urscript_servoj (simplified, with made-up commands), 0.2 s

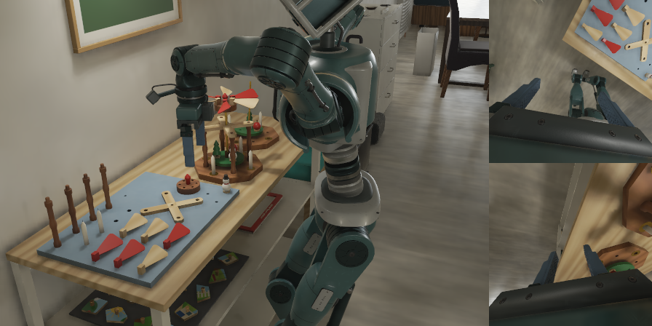R joints 44 123 -107 131 -145 39 -59, 103 -542 892, 6 -33 -94, 98 20 -1, 49. L joints -17 127 33 127 -55 77 -131, 328 256 1158, 0 0 -100, 0 -100 0, 110. Torso joints 463. Base. Camera 84 1277 1613, 12 -90 -42, -99 -12 -3
right: servoj([0.7738, 2.1542, -1.8683, 2.2864, -2.5377, 0.6840, -1.0283])
right: rq_move(141)
left: servoj([-0.2998, 2.2192, 0.5702, 2.2185, -0.9622, 1.3504, -2.2792])
left: rq_move(0)
set_torso([0.463])
set_base([0.000, 0.000, 0.0000])

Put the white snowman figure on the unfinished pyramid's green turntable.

right: servoj([0.7741, 2.1543, -1.8680, 2.2874, -2.5381, 0.6854, -1.0278])
left: servoj([-0.2998, 2.2183, 0.5697, 2.2182, -0.9625, 1.3505, -2.2799])
set_base([0.010, 0.027, 0.0015])
